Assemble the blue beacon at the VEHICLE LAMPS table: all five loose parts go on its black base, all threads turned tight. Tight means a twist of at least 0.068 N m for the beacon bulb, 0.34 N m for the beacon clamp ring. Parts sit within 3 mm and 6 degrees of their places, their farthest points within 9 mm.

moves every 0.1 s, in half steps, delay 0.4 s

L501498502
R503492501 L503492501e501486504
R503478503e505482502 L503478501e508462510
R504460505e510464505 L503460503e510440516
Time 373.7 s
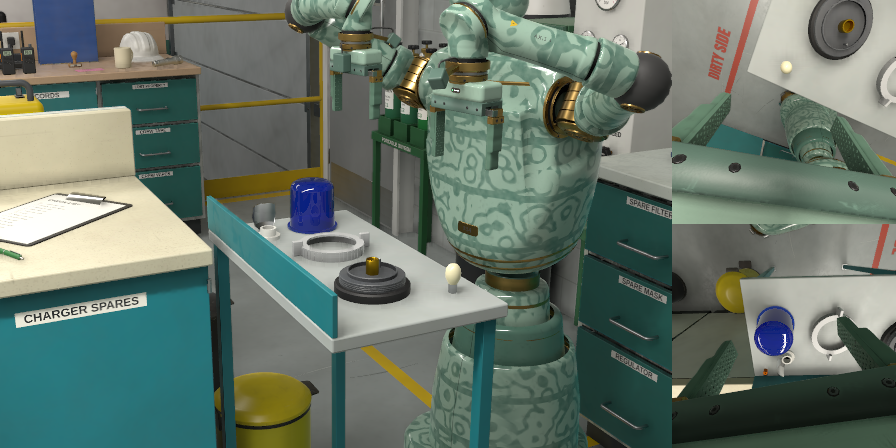C518 R511580692500600500560500420110e485533759 L552582598501600500440500580110e621550599

R503450503498500501500e513454506 L504448505499500503500e508432518
R503446501e515450506 L503444503e507432519
R500450500e514452504 L500450500500500500500e501438516
R497458499e511456502 L497458499e498446513
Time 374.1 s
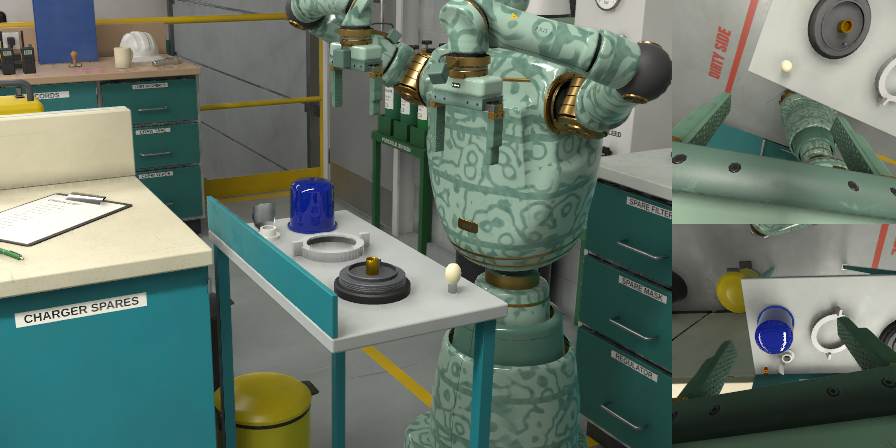C518 R512575692500600500560500420110e486529760 L553578598501600500440500580110e622542601

R497472499e509464501 L497472499e499456509
L499490498e499476504
R500500500502500499500
hold
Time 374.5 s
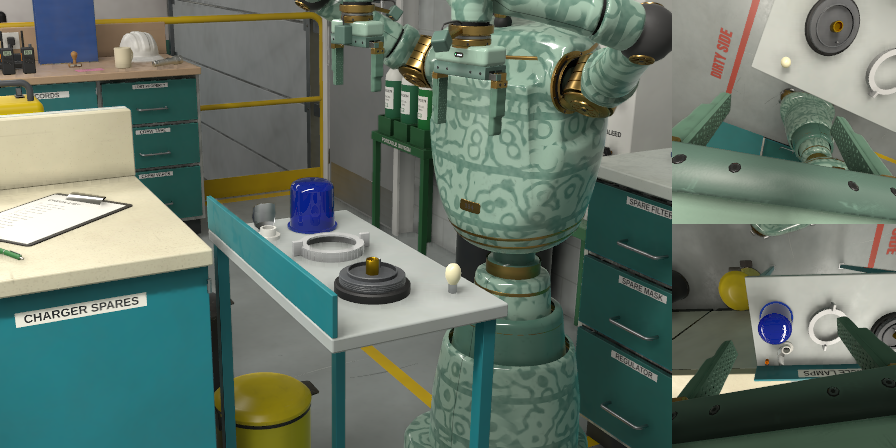C518 R511563692500600499560500420110e489519761 L553566598500600500440500580110e623529604

L498496501500500500500
L501496502
hold
B502506500
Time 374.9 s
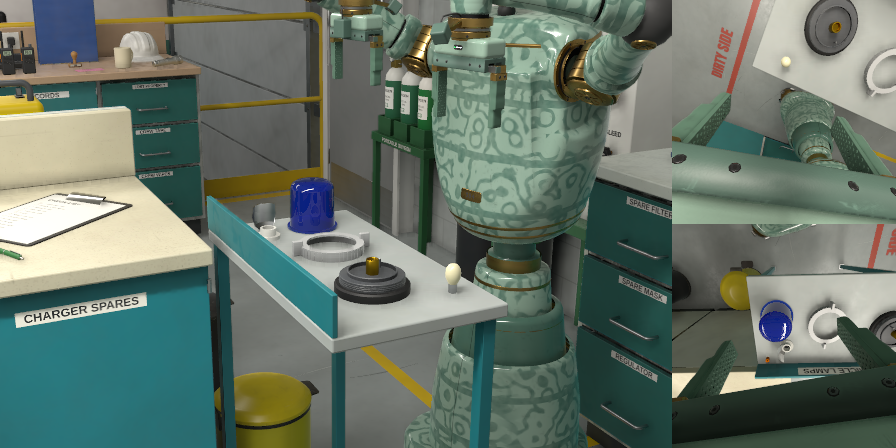C518 R511563692500600501560500420110e489517761 L552566598500600500440500580110e623526605

R500498500 B505515500
B509526500
B513536500
B516545500
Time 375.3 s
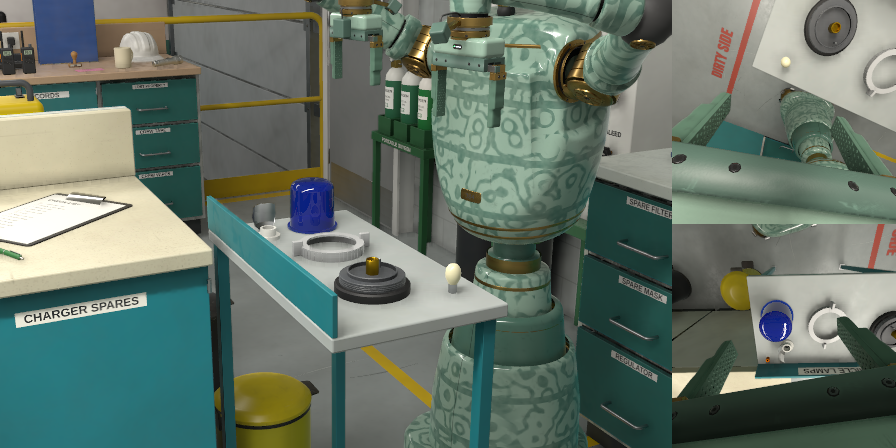C518 R512563691500600500560500420110e490517760 L553565597500600500440500580110e623526604

B519552500
B521558500
B522561500
B522562500
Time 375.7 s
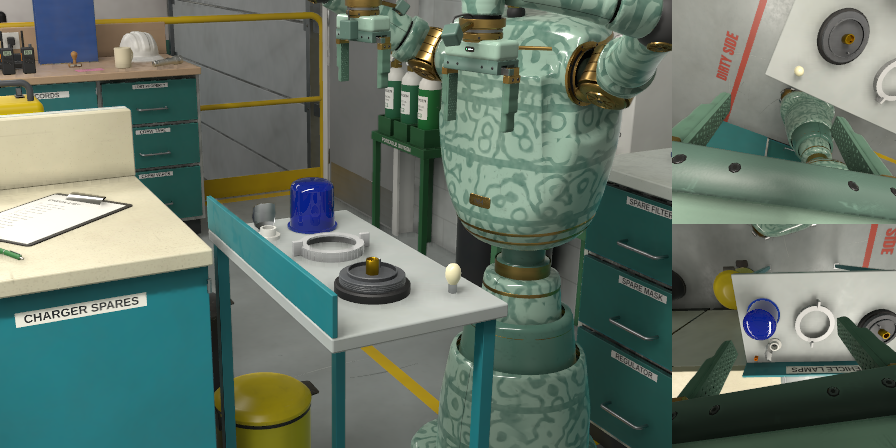C518 R517563674500600500560500420110e494517745 L558565580500600500440500580110e628526589

B522562499
B521560499
B520555500
B517548501
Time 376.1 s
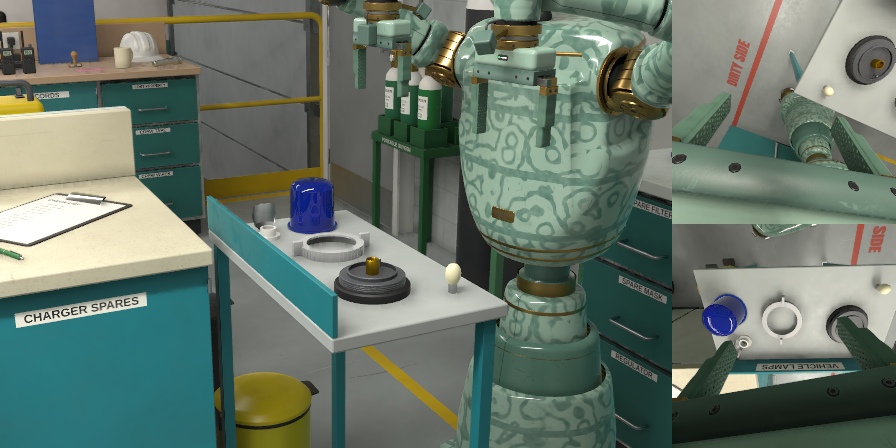C518 R524563650500600500560500420110e503517719 L565566556500600500440500580110e636526563

B514541500
B511532499
B508521500
B504510500
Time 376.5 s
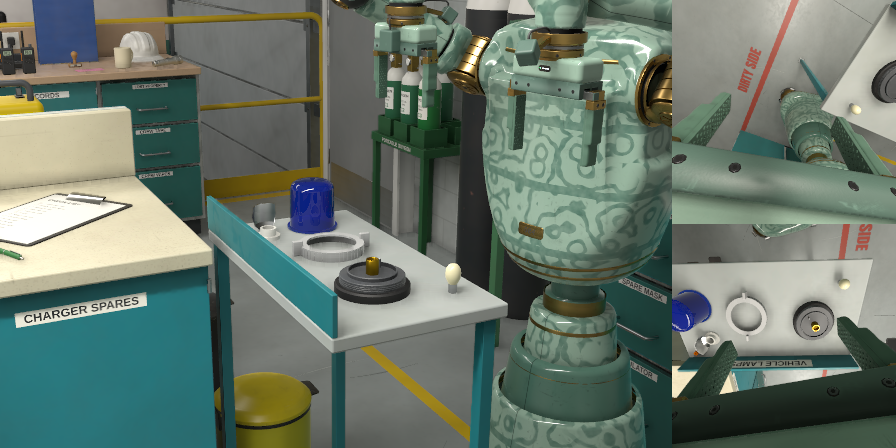C518 R532563625500600501560501420110e510516695 L573566531500600500440500580110e643526539

hold
hold
hold
hold
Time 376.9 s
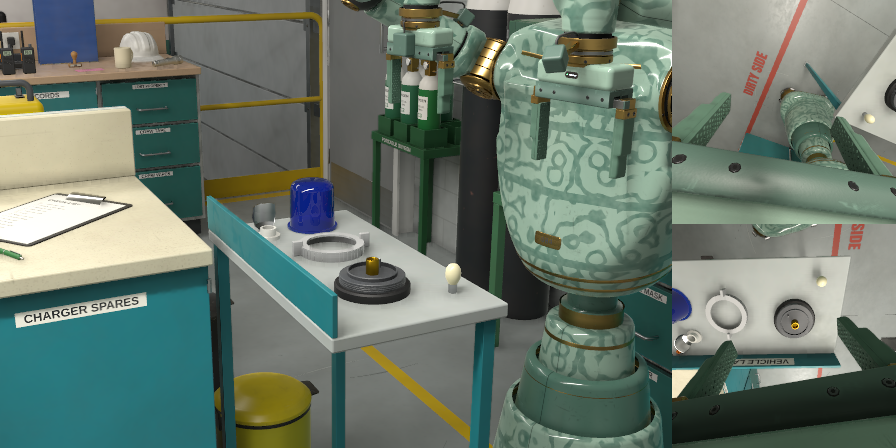C518 R535563615500600501560501420110e513516685 L576566521500600500440500580110e646526529

hold
hold
hold
R484510514500514500460
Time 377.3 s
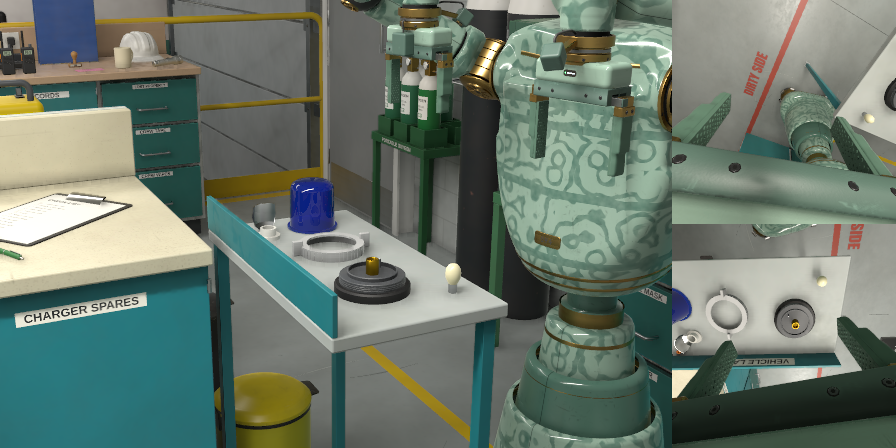C518 R535563616500600500560500420110e513516685 L576566522500600500440500580110e646526529

R465522527500532500460
R445534542500552500460
R434540553500568500460
R429544557500576500500
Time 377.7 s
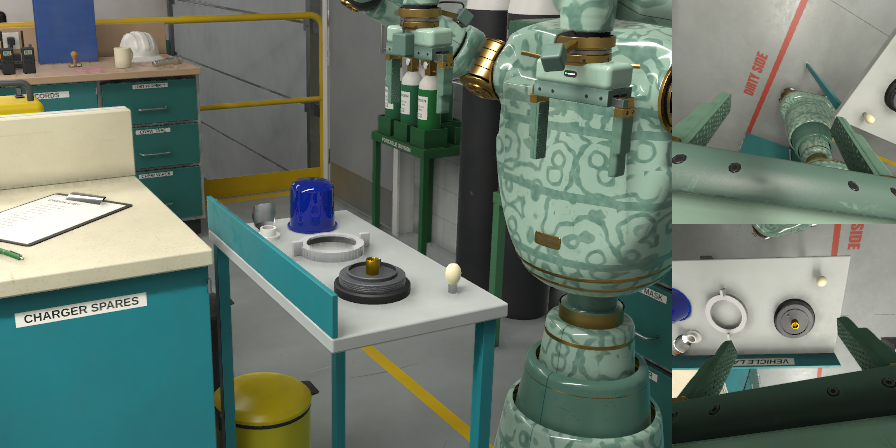C518 R533564618500600500553500415074e513517686 L576566522500600500440500580110e646526529

R428542555500576500500
R428544555500576500500
R428544555501576502500
R428544555503576501500
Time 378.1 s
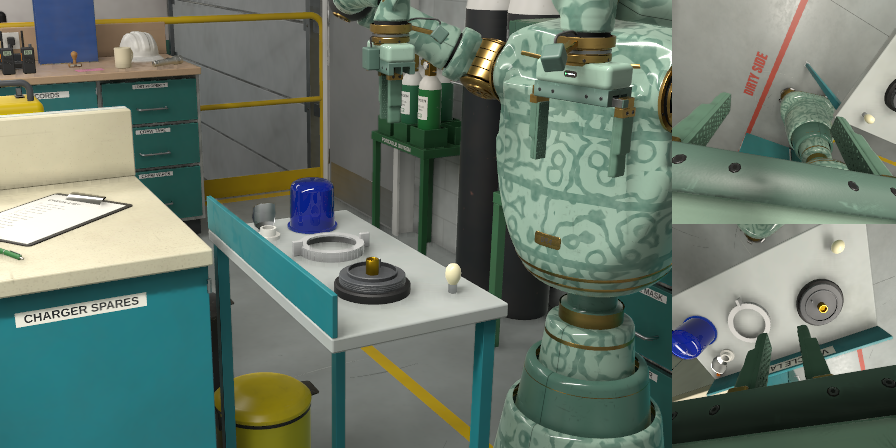C518 R520572627500600500513500401030e508524699 L576565522500600500440500580110e646526529

R426542555502576499500
R426542555500576500500
R428544555501576502500
R428544555501576502500
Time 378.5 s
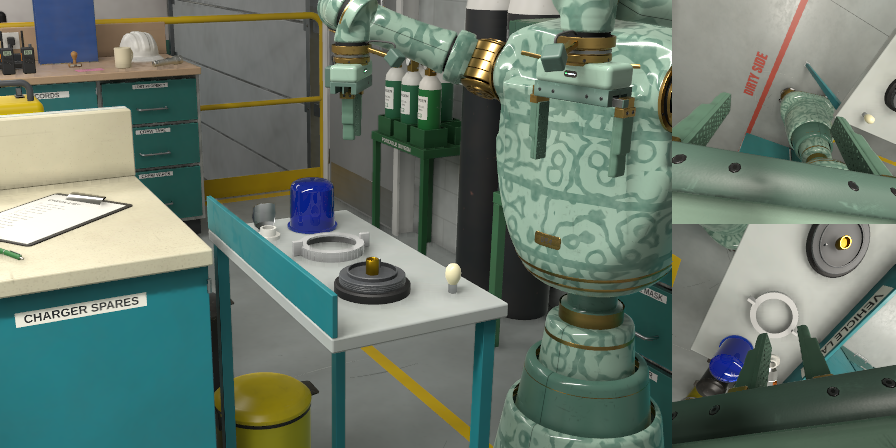C518 R504582639501600500457500410030e506532712 L576565522500600500440500580110e646526529

R428544555501576502500
R428544555501576502500
R426544555500576500500
R425542553500576500500
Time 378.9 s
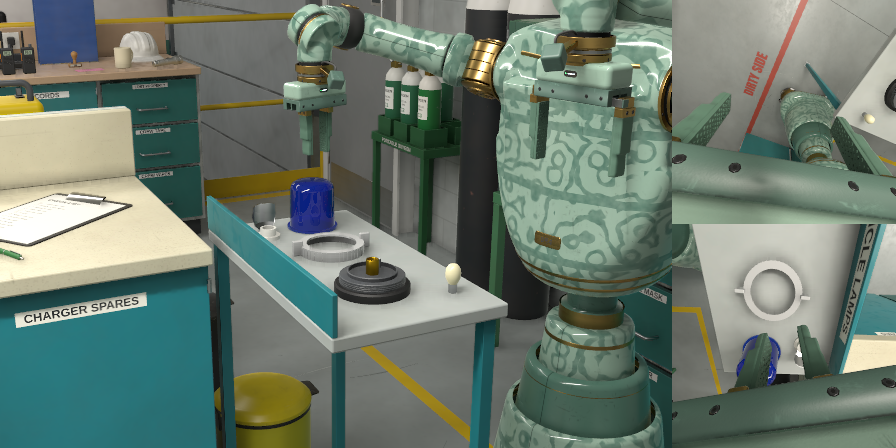C518 R488591651501600500415501448030e507540721 L576565522500600500440500580110e646526529

R427542553501576502500
R425544553501576502500
R426544555501574502500
R427544553501574502500
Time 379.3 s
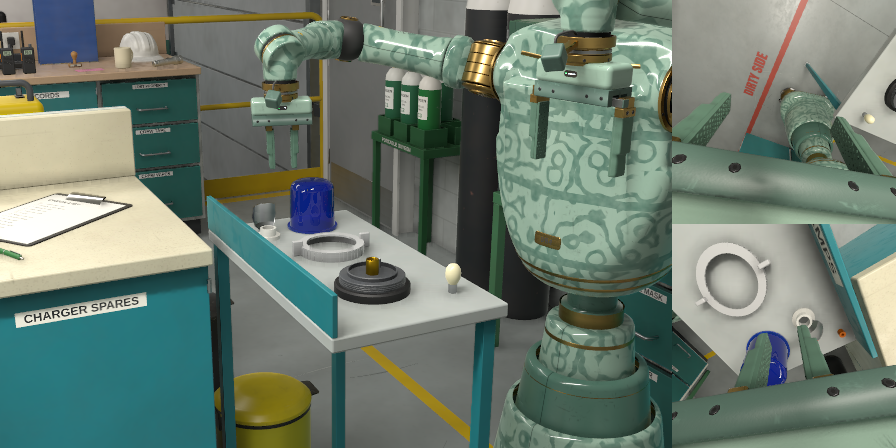C518 R472601663501600500400501503030e507547726 L576565522500600500440500580110e646526529

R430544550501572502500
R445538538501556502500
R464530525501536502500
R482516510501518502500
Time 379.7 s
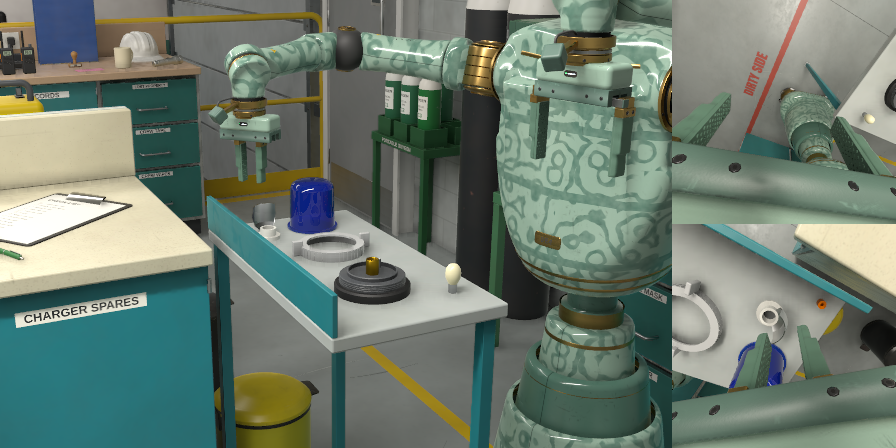C518 R454613676501600500421501562030e507552726 L576565522500600500440500580110e646526529

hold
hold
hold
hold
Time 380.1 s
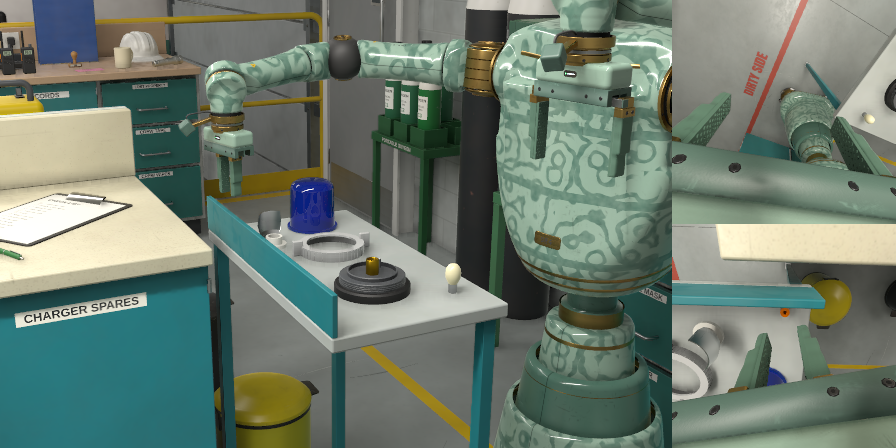C518 R447618681500600500438500578030e506555724 L576565522500600500440500580110e646526529

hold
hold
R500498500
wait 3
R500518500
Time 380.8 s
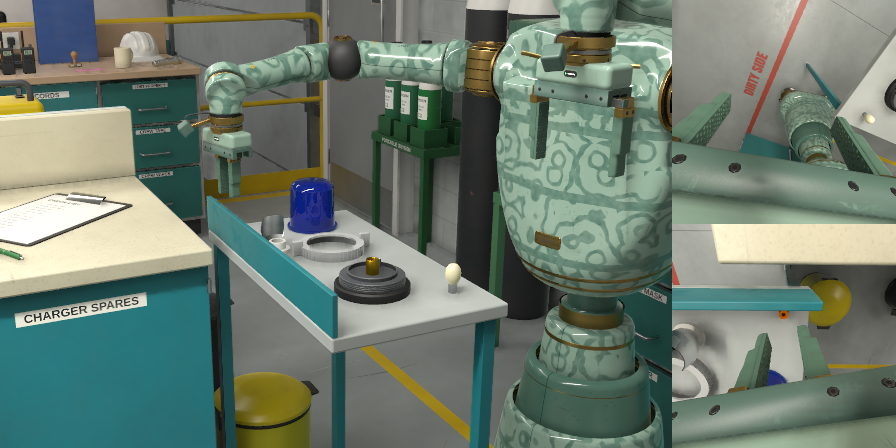C518 R447618681500600500438500578030e506555723 L576566522500600500440500580110e646526529

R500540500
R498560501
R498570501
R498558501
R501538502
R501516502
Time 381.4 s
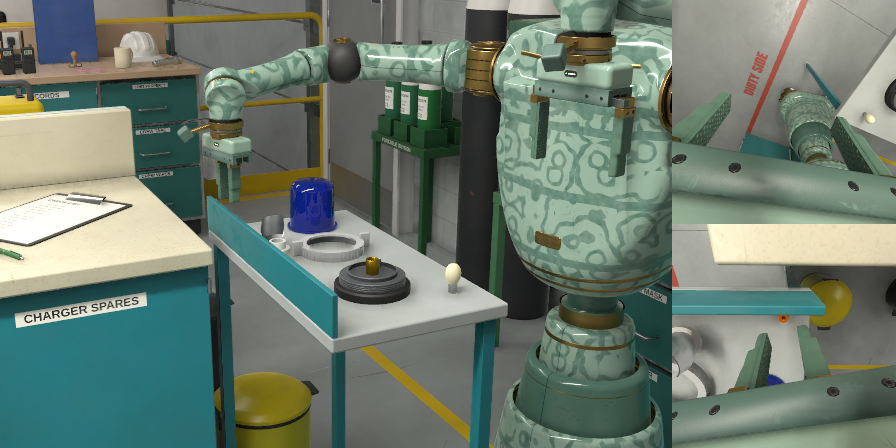C518 R447624681500600500438500578030e505558722 L576565522500600500440500580110e646526529

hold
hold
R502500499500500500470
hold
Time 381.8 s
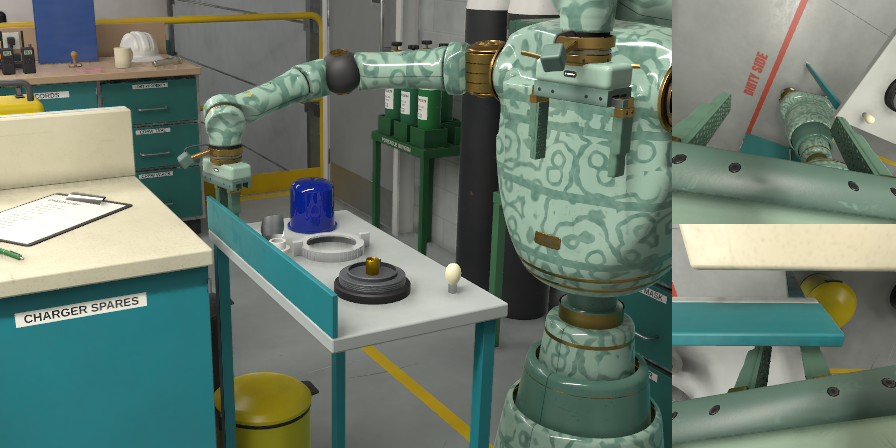C518 R446635681500600500438500578030e505563721 L576565522500600500440500580110e646526529

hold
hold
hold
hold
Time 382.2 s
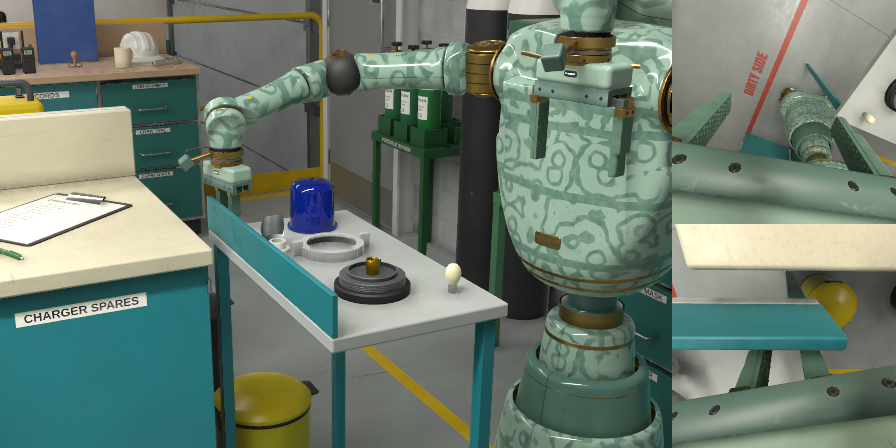C518 R446635681500600500438500578012e505563721 L576565522500600500440500580110e646526529

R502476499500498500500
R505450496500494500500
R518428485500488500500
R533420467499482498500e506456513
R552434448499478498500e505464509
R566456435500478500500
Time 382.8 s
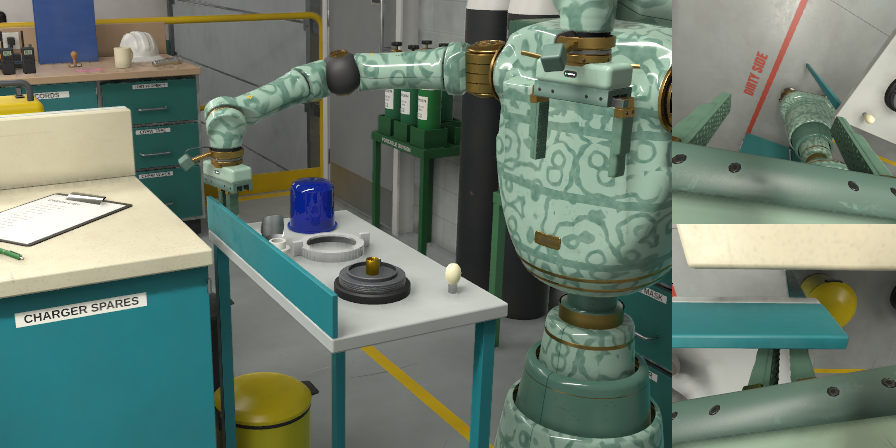C518 R447632680500600500437500578012e505560722 L576566522500600500440500580110e646526529

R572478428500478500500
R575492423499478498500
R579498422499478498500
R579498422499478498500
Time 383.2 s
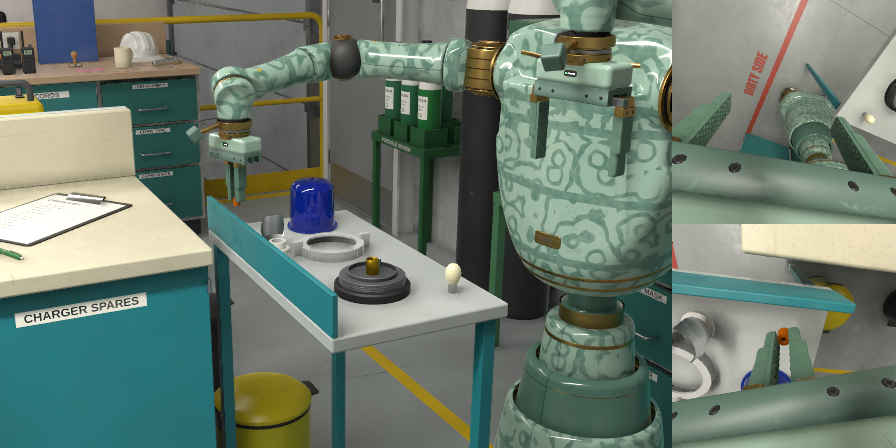C518 R455618672500600500427500568012e506554724 L576565522500600500440500580110e646526529

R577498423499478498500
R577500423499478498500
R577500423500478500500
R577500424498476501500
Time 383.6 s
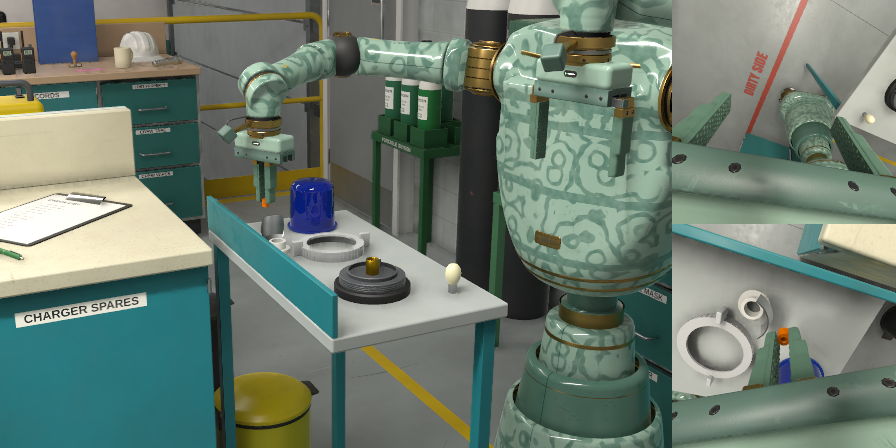C518 R473616654500600500416500554012e504553719 L576566522500600500440500580110e646526529

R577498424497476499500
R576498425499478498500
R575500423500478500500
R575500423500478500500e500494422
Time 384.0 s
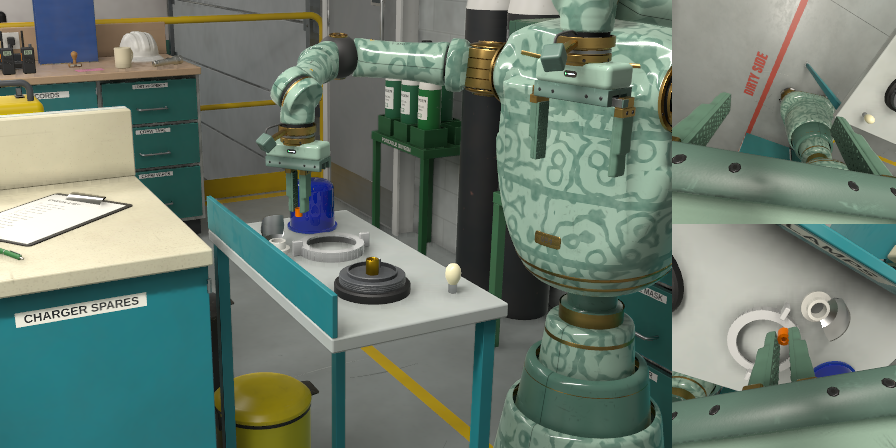C518 R488616639500600500409500541012e502553708 L576565522500600500440500580110e646526529

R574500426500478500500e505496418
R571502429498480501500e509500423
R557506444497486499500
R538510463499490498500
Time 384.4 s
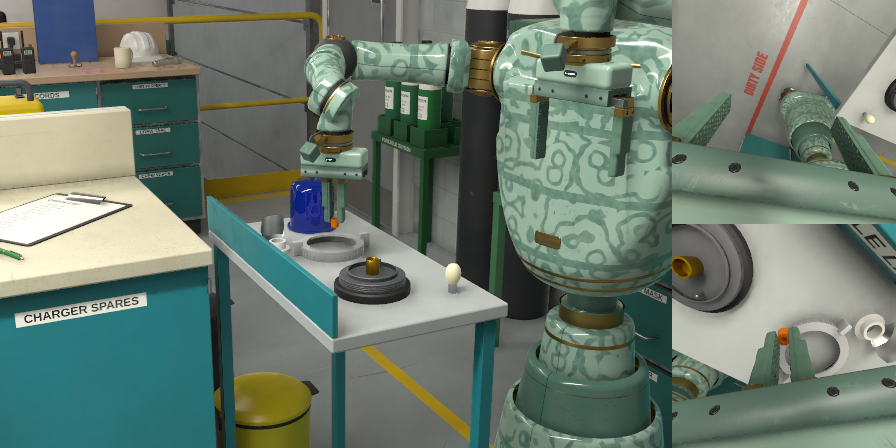C518 R504616622500600500403500524012e501552692 L576566522500600500440500580110e646526529

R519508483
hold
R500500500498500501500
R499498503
